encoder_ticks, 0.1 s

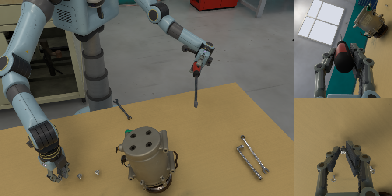R joints 11 56 62 55 -84 -23, 363 -669 43, -2 0 -100, 0 100 0, 14. L joints 55 -9 21 97 -78 -4, 638 -83 254, 11 -98 14, -22 -17 -96, 30. Torso joints 461. Camera 851 -938 824, -35 67 -65, 88 47 1
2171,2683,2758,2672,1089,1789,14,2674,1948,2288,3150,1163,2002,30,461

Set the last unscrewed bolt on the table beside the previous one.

2200,2652,2720,2627,1083,1770,10,2669,1948,2298,3150,1162,2007,1,461
